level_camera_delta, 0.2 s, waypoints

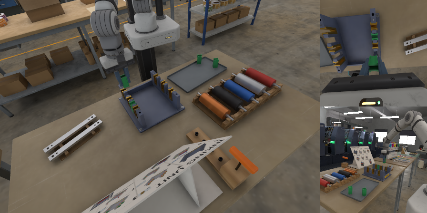R -183 395 520, 0 100 1, -85 0 -53, 22. Base. Camera 552, -7 73 68, 100 9 0

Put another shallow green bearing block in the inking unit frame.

R493503496500501500478
